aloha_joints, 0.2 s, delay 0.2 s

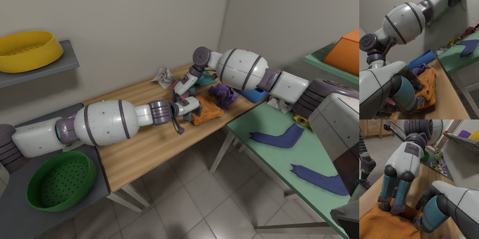R joints 88 45 -69 87 100 -74 -63, 725 -179 75, 1 -8 -100, -14 99 -8, 19, tips 21 37 153, 30 77 155, 5 77 154. L joints 91 28 -93 110 25 -35 48, 631 -203 75, 22 -32 -92, -47 79 -39, 18, tips 21 -38 153, 30 -77 155, 6 -77 154. Torso joints 466. Base. Head -14 51. Camera 197 -18 619, 61 -15 -78, -24 -97 0
[1.586, 0.485, -1.615, 1.919, 0.428, -0.603, 0.835, 0.15, 0.021, -0.038, 0.153, 0.030, -0.077, 0.155, 0.006, -0.077, 0.154, 1.532, 0.780, -1.212, 1.518, 1.745, -1.292, -1.103, 0.16, 0.021, 0.037, 0.153, 0.030, 0.077, 0.155, 0.005, 0.077, 0.154, 0.466, 0.000, 0.000, 0.000, -0.247, 0.894]

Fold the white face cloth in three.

[1.594, 0.496, -1.621, 1.925, 0.445, -0.601, 0.829, 0.26, 0.021, -0.033, 0.153, 0.030, -0.084, 0.155, 0.006, -0.084, 0.155, 1.531, 0.776, -1.212, 1.526, 1.740, -1.290, -1.092, 0.26, 0.021, 0.033, 0.153, 0.030, 0.084, 0.155, 0.005, 0.084, 0.154, 0.466, 0.000, 0.000, 0.000, -0.247, 0.894]
